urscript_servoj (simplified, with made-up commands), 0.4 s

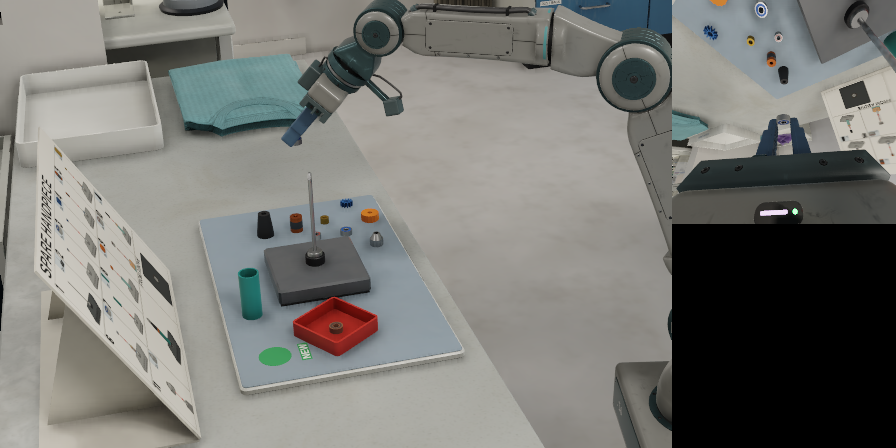R joints 33 17 19 73 -4 51 -2, 662 -195 189, 62 -15 -77, 24 97 1, 17. Torso joints 232. Base. Camera 529 1363 852, 4 -88 -47, -100 -2 -5
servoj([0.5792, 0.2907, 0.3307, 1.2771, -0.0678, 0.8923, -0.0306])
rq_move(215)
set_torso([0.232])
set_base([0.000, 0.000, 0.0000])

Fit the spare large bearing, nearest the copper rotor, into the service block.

servoj([0.4422, 0.1924, 0.3360, 1.2961, -0.1500, 0.9723, 0.1462])
rq_move(234)
